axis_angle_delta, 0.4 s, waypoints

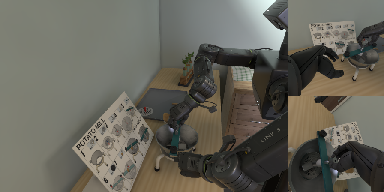R 445 233 1018, 21 -17 -96, 71 71 3, 13, tips 13 25 104, 21 50 105, 5 51 105, -8 36 47, -18 35 43. L 365 417 1035, 0 -64 -77, -100 0 0, 37, tips 12 -15 104, 20 -64 105, 5 -64 106, -8 -34 56, -18 -32 50. Base. Camera 340 841 1498, 33 -82 -47, -94 -33 -7

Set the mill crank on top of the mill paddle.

right position: 0.0 0.0 -0.8; rotation: -0.67 -0.67 0.32 0.1; gripper: 0.0; thumb: 0.1 1.9 -0.6; index: -0.1 -0.6 -0.2; middle: 0.0 -1.3 -0.7; ring: 0.0 0.0 0.0; little: 0.0 0.0 0.0
left position: 0.0 0.0 0.0; gripper: 3.7; thumb: 0.0 0.0 0.0; index: 0.0 0.0 0.1; ring: 0.0 0.0 0.0; little: 0.0 0.0 -0.1
base: 0.0 0.0 0.0
